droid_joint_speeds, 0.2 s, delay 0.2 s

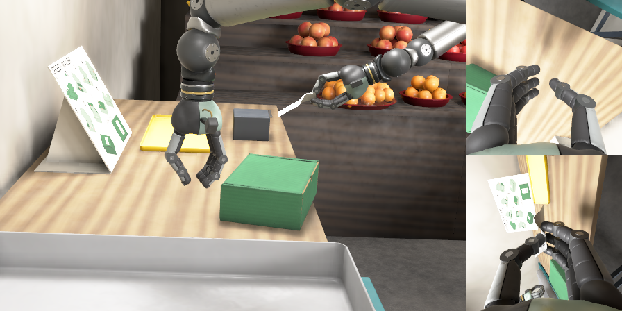R joints 83 86 -117 128 7 -28 -99, 566 -319 956, 86 22 -46, -45 -10 -89, 0, tips 0 -7 144, 23 4 145, 0 7 147, -23 2 145. L joints 103 36 -121 62 -73 20 -29, 643 375 919, 0 0 -100, 82 57 0, 16, tips 0 18 145, 23 -16 146, 0 -16 146, -23 -16 146. Torso joints 728. Base. Camera 196 1544 1309, 29 -92 -27, -95 -32 4

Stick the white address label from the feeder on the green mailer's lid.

[-0.09, -0.92, 0.06, 0.16, 0.17, -1.10, 0.26, 1.00, 0.000, 0.000, 0.000, 0.000, 0.000, 0.000, 0.000, 0.000, 0.000, 0.000, 0.000, 0.000, 0.00, 0.01, 0.00, 0.01, 0.00, -0.01, 0.01, 0.87, 0.000, 0.000, 0.000, 0.000, 0.000, 0.000, 0.000, 0.000, 0.000, 0.000, 0.000, 0.000, 0.001, 0.000, 0.000, 0.00]
